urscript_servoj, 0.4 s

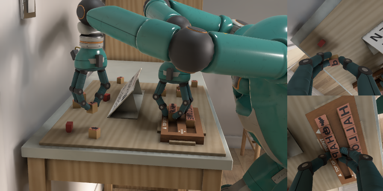R joints 138 27 -84 98 105 -81 -52, 387 115 49, 1 2 -100, -88 47 -1, 18, tips 0 -18 146, 12 19 147, -12 15 146. L joints 120 55 -68 76 -86 100 -94, 611 155 89, 1 0 -100, -80 -60 -1, 18, tips 0 17 145, 12 -16 146, -12 -19 147. Torso joints 321. Base. Camera 559 1097 382, -9 -96 -28, -100 8 3
servoj([2.4090, 0.4669, -1.4653, 1.7191, 1.8352, -1.4089, -0.9037]) # right
rq_move(219) # right
set_thumb([0.000, -0.018, 0.146]) # right
set_index([0.012, 0.019, 0.147]) # right
set_middle([-0.012, 0.015, 0.146]) # right
servoj([2.1012, 0.9536, -1.1802, 1.3277, -1.4996, 1.7534, -1.6358]) # left
rq_move(220) # left
set_thumb([0.000, 0.017, 0.145]) # left
set_index([0.012, -0.016, 0.146]) # left
set_middle([-0.012, -0.019, 0.147]) # left
set_torso([0.321])
set_base([0.000, 0.000, 0.0000])

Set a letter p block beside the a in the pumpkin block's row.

servoj([2.4291, 0.4835, -1.4499, 1.7109, 1.8617, -1.4308, -0.9131]) # right
rq_move(208) # right
set_thumb([0.000, -0.021, 0.146]) # right
set_index([0.012, 0.022, 0.147]) # right
set_middle([-0.012, 0.019, 0.146]) # right
servoj([2.1023, 0.9536, -1.1802, 1.3271, -1.4947, 1.7588, -1.6221]) # left
rq_move(250) # left
set_thumb([0.000, 0.014, 0.145]) # left
set_middle([-0.012, -0.016, 0.146]) # left
